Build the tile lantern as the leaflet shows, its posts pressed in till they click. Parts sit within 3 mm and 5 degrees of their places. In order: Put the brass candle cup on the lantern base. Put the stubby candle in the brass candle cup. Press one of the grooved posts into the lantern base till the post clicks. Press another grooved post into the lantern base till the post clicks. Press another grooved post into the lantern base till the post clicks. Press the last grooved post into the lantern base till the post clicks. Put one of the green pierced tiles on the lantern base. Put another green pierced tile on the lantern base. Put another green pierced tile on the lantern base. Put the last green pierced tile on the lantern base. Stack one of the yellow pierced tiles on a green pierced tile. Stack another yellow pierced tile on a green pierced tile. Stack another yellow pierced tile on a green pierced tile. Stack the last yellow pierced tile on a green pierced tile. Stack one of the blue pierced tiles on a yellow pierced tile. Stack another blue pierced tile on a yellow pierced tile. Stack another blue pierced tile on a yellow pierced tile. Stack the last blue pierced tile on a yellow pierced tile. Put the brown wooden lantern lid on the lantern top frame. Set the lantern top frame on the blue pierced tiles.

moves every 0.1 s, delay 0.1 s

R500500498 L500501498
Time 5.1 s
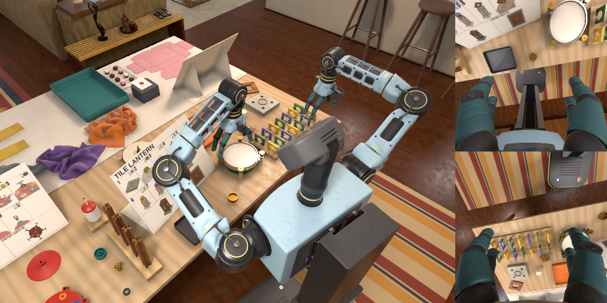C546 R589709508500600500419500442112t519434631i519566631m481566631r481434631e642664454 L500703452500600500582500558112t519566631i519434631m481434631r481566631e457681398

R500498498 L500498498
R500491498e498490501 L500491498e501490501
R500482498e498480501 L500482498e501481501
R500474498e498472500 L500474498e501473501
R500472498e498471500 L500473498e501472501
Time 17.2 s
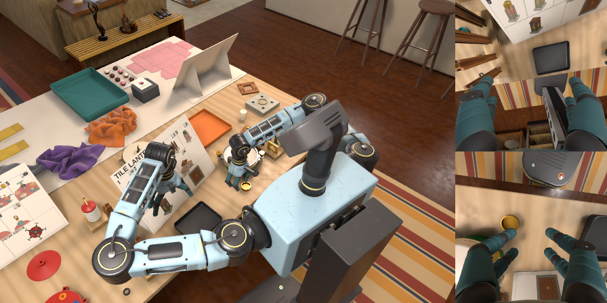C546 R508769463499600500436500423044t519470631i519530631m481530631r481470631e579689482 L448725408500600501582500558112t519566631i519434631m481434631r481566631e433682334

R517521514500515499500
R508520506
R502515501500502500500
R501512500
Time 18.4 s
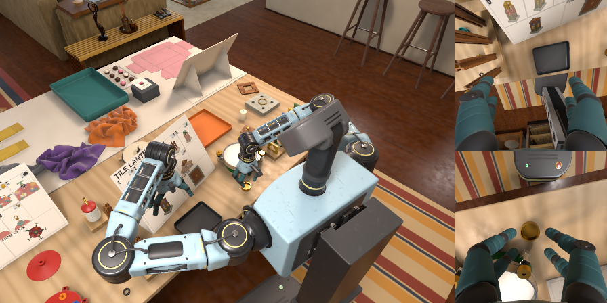C546 R515776470500600500419500442044t519470631i519530631m481530631r481470631e585692483 L448725408500600500582500558112t519566631i519434631m481434631r481566631e433681334

R502523501
R502528501
R502525501
R501519500
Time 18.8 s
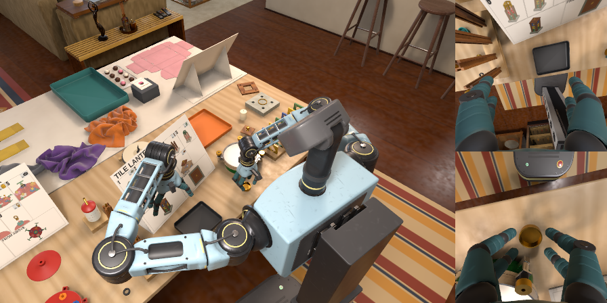C546 R516784471500600499419500442044t519470631i519530631m481530631r481470631e584695483 L448725408500600500582500558112t519566631i519434631m481434631r481566631e433681334

R501511500
hold
hold
hold
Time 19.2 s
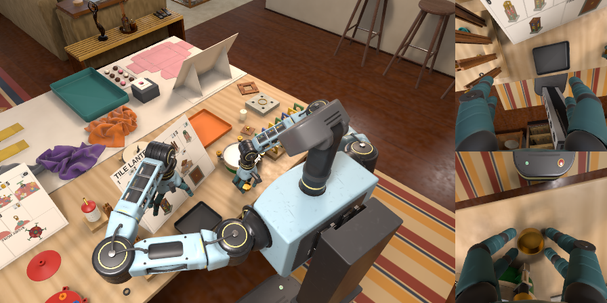C546 R516788471500600500419500442044t519470631i519530631m481530631r481470631e583698482 L448725408500600500582500558112t519566631i519434631m481434631r481566631e433681334

Rt500505500i500495500m500495500r500505500
hold
Rt500505500i500495500m500495500r500505500
Rt500505500i500495500m500495500r500505500
Rt500505500i500495500m500495500r500505500
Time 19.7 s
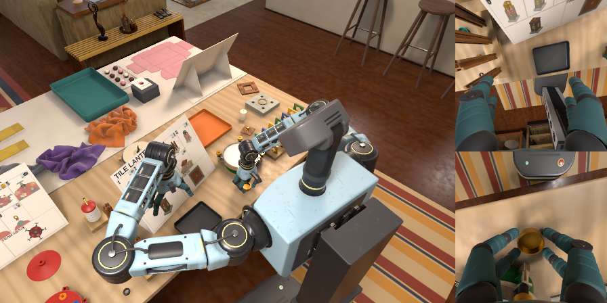C546 R516787471500600500419500442034t519475631i519525631m481525631r481475631e583698482 L448725408500600500582500558112t519566631i519434631m481434631r481566631e433681334

Rt500505500i500495500m500495500r500505500
Rt500505500i500495500m500495500r500505500
Rt500502499i500496499m500496499r500504499
Rt500506497i500489496m500489496r500511496
Rt500511496i500482493m500481493r500519493
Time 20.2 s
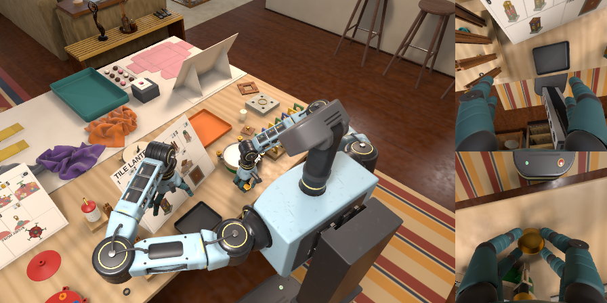C546 R516787471500600500419500442026t519479631i519522632m481522632r481478632e583698482 L448725408500600500582500558112t519566631i519434631m481434631r481566631e433681334

Rt500512496i500481492m500480492r500520492
Ri500482493
Rm500482493
hold
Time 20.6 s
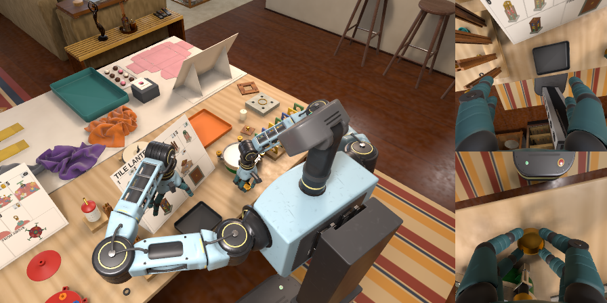C546 R516788471500600500419500442022t519481630i519519630m481519630r481480631e583698482 L448725408500600500582500558112t519566631i519434631m481434631r481566631e433681334

hold
R501491500 L492499496t500488500i500512500m500512500r500488500
R501479500 L481497492
R501460500 L464494485t500489500i500511500m500511500r500489500
R503448502e510472504 L450492480t500489499i500510499m500510499r500490499
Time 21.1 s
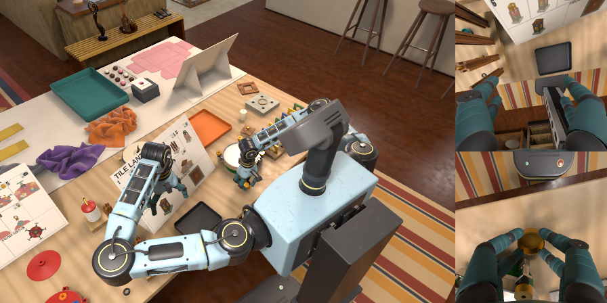C546 R516783471500600500419500442022t519481630i519519630m481519630r481480631e584696483 L444724407500600500582500558096t519555631i519444632m481444632r481556632e433682332

R512449515 L438490476t500489500i500511500m500511500r500489500
R524460532 L432489474t500489500i500511500m500511500r500489500
R537477549500500499500 L434490474t500488500i500512500m500512500r500488500
R544489559500499499500 L439490476499500501500t500488500i500511500m500511500r500489500
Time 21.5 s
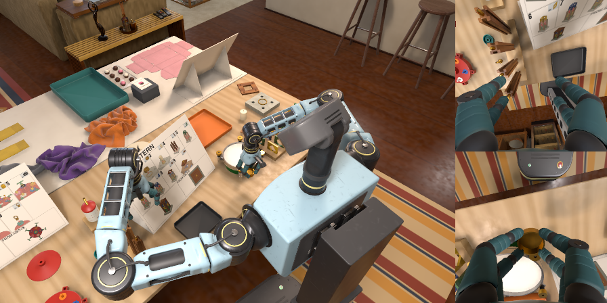C546 R520767477499600500419499442022t519481630i519519630m481519630r481480631e591688484 L423721398501600501582499558072t519543631i519455631m481455631r481545631e436682325

R547497563 L449492480t500488500i500511500m500511500r500489500
R547500563 L459493483t500489500i500512500m500512500r500488500
R547501563501499500500 L471496488t500495500i500511500m500511500r500489500
R548501563 L481497492t500496500i500505500m500505500r500495500
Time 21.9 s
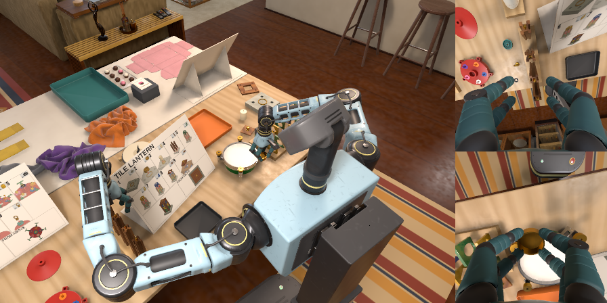C546 R535765499500600499419499441022t519481630i519519630m481519630r481480631e605686484 L405718391501600500582499558045t519529631i519468631m481468631r481532631e436682323

R548501563 L491499496
R547502562501499499500 Lt500492499i500509498m500509498r500491498
R545503558 L500500499t500499500i500502500m500502500r500498500
R541503554 Li500502500m500502500r500498500
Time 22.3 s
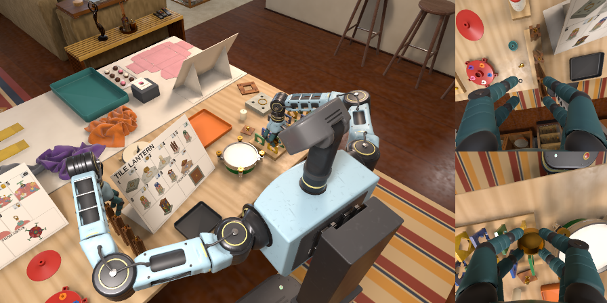C546 R551765521500600499420499440022t519481630i519519630m481519630r481480631e613688483 L402717390500600500582500558033t519524631i519474631m481474631r481526631e436682324

R534503545
R527503536 Li500499500m500499500r500501500
R519502525
R513501516
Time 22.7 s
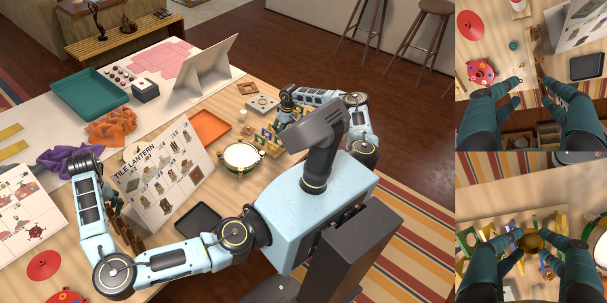C546 R562766537500600499420499440022t519481630i519519630m481519630r481480631e612689483 L401717390500600500582500558035t519526631i519474631m481474631r481526631e436682324

hold
R503500503
hold
hold
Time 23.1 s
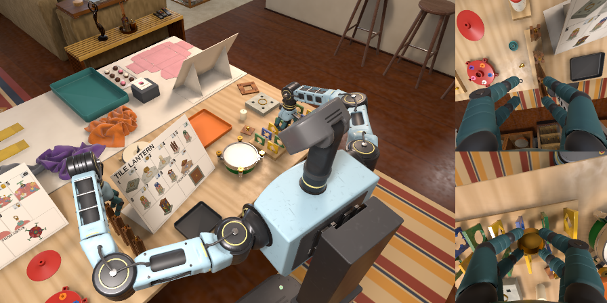C546 R564766540500600500420500440022t519481630i519519630m481519630r481480631e611690483 L402717390500600500582500558036t519526631i519474631m481474631r481526631e436682324

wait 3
R500501499
hold
hold
B502498501
B507492504
B514484508
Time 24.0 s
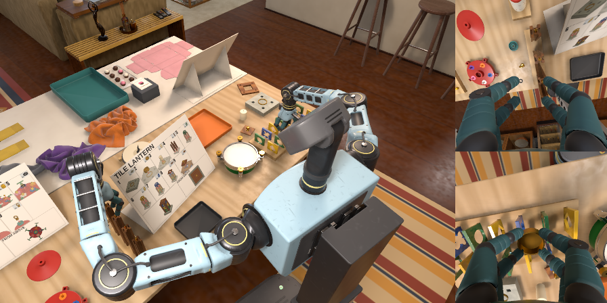C546 R564766540500600500420500440022t519481630i519519630m481519630r481480631e611690483 L401717390500600500582500558036t519526631i519474631m481474631r481526631e436682324

B522475511
B529467515
B535460518
B540455521
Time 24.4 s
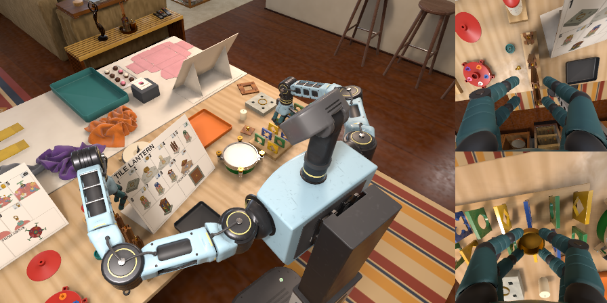C546 R562766552500600500422500437022t519481630i519519630m481519630r481480631e610690497 L404717397500600500580500560036t519526631i519474631m481474631r481526631e440682333

R501500499i501482494m501482493r501518493 B544451523
Rt499510497i501482494m501482493r501518493 B546449524
Ri501482494m501482493r501518493 B547449524
Ri501482493m501482493r501518493 B545450524
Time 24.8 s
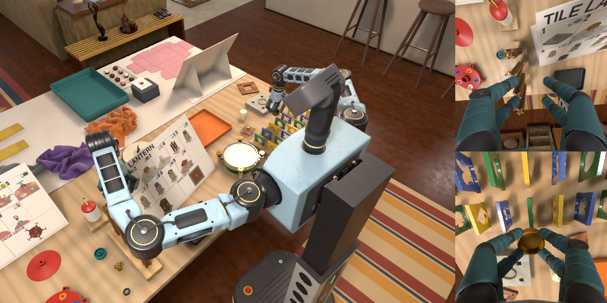C546 R555766578500600500426500432022t519481630i519519631m481519630r481480631e607690526 L408717413500600500576500565036t519526631i519474631m481474631r481526631e448682351

Ri501482493m501482493r501518493 B543452523
Ri501483493m501482493r501518493 B539456520
R506494492i501483493m501482493r501518493 B534461517
Ri501483493m501482493r501518493 B528468515
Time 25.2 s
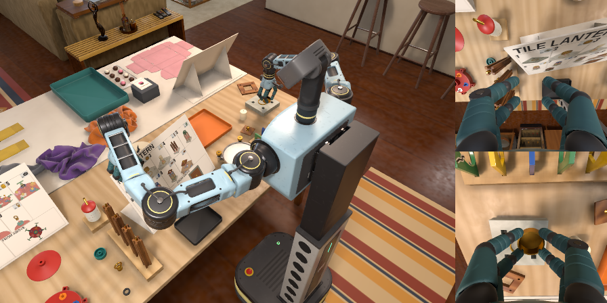C546 R547768606500600500431500428022t519481630i519519631m481519630r481480631e606689555 L411717432500600499571501570036t519526631i519474631m481474631r481526631e457682367

Ri502483493m502482493r502518493 B521476512
R500499496i502483493m502482493r502518493 B513485507
Ri502483493m502482493r502518493 B506494503
Ri502483493m502482493r502518493
